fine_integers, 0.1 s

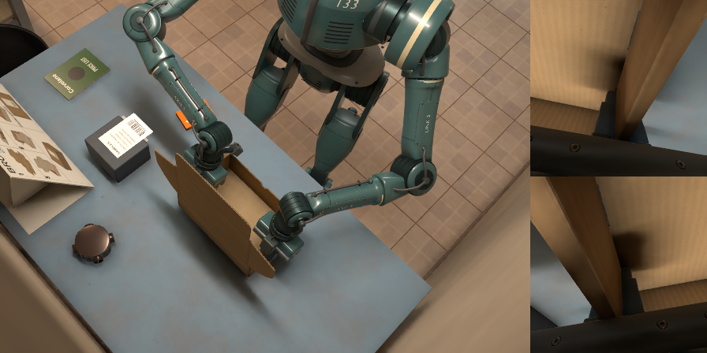R 479 -68 22, 29 -7 -95, 21 98 -1, 9. L 527 177 30, 30 -7 -95, 20 98 -1, 9. Base. Camera 965 318 1359, -42 -18 -89, -55 83 9
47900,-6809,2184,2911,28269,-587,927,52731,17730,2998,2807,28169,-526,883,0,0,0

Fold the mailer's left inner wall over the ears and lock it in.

47950,-6906,732,2938,28225,-826,739,52848,17805,2551,2792,28218,-654,0,-4,16,6
